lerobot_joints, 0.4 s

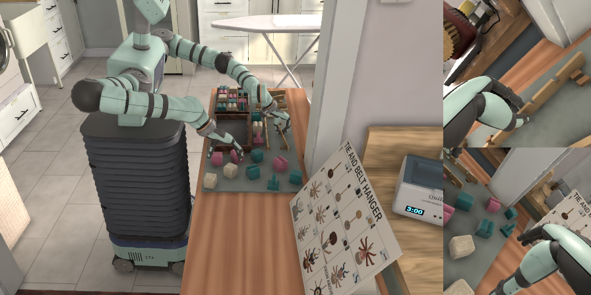R joints 77 123 -77 130 -111 45 -154, 416 -419 144, 0 0 -100, 100 0 0, 81, tips 13 -10 103, 18 89 104, 3 90 105. L joints 90 9 -70 55 68 -92 107, 626 -77 29, 0 0 -100, -98 -18 0, 4, tips 13 -31 104, 18 -48 105, 4 -47 105. Torso joints 196. Base. Camera 499 -1385 849, -8 82 -57, 100 8 -3
{"right_j1.pos": 76.8, "right_j2.pos": 122.9, "right_j3.pos": -77.5, "right_j4.pos": 129.9, "right_j5.pos": -110.8, "right_j6.pos": 45.0, "right_j7.pos": -153.7, "right_grip.pos": 100, "right_thumb_x.pos": 12.6, "right_thumb_y.pos": -10.3, "right_thumb_z.pos": 103.3, "right_index_x.pos": 17.8, "right_index_y.pos": 89.0, "right_index_z.pos": 104.3, "right_middle_x.pos": 3.4, "right_middle_y.pos": 89.6, "right_middle_z.pos": 105.3, "left_j1.pos": 89.7, "left_j2.pos": 8.5, "left_j3.pos": -70.0, "left_j4.pos": 55.3, "left_j5.pos": 67.7, "left_j6.pos": -92.1, "left_j7.pos": 107.0, "left_grip.pos": 5, "left_thumb_x.pos": 12.9, "left_thumb_y.pos": -30.7, "left_thumb_z.pos": 104.4, "left_index_x.pos": 17.7, "left_index_y.pos": -47.8, "left_index_z.pos": 105.2, "left_middle_x.pos": 3.5, "left_middle_y.pos": -47.1, "left_middle_z.pos": 105.2, "t1.pos": 195.5, "forward.pos": 0.0, "left.pos": 0.0, "turn_left.pos": 0.0}

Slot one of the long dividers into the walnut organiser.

{"right_j1.pos": 76.8, "right_j2.pos": 122.9, "right_j3.pos": -77.5, "right_j4.pos": 129.9, "right_j5.pos": -110.8, "right_j6.pos": 45.0, "right_j7.pos": -153.7, "right_grip.pos": 100, "right_thumb_x.pos": 12.6, "right_thumb_y.pos": -10.3, "right_thumb_z.pos": 103.3, "right_index_x.pos": 17.8, "right_index_y.pos": 89.0, "right_index_z.pos": 104.3, "right_middle_x.pos": 3.4, "right_middle_y.pos": 89.6, "right_middle_z.pos": 105.3, "left_j1.pos": 91.1, "left_j2.pos": 9.6, "left_j3.pos": -68.5, "left_j4.pos": 57.0, "left_j5.pos": 69.6, "left_j6.pos": -95.0, "left_j7.pos": 107.4, "left_grip.pos": 0, "left_thumb_x.pos": 12.9, "left_thumb_y.pos": -34.6, "left_thumb_z.pos": 103.3, "left_index_x.pos": 17.7, "left_index_y.pos": -43.3, "left_index_z.pos": 105.2, "left_middle_x.pos": 3.4, "left_middle_y.pos": -44.5, "left_middle_z.pos": 104.6, "t1.pos": 195.5, "forward.pos": 0.0, "left.pos": 0.1, "turn_left.pos": 0.0}
